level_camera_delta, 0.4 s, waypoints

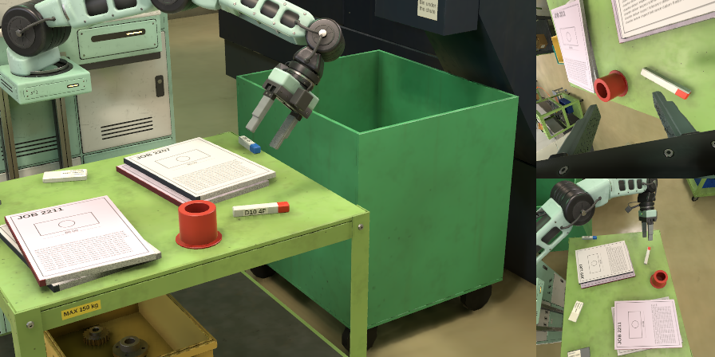R -21 603 1670, -56 75 -35, 57 65 50, 69. Camera 1645, -1 39 92, 100 2 0

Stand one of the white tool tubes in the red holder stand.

R506523511466561472500
